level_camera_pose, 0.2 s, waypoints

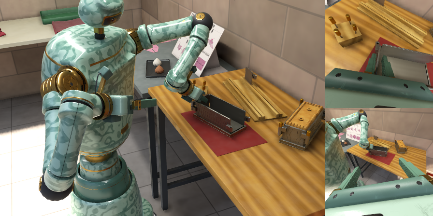R -92 466 848, 58 35 74, 82 -22 -53, 110. L 151 724 1322, 59 67 46, 61 1 -79, 18. Base. Camera 799, -2 50 87, 100 4 0
R477616462558535574582478447110 L538681581559567546561501421018 B500500500

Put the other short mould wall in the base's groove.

L538678581
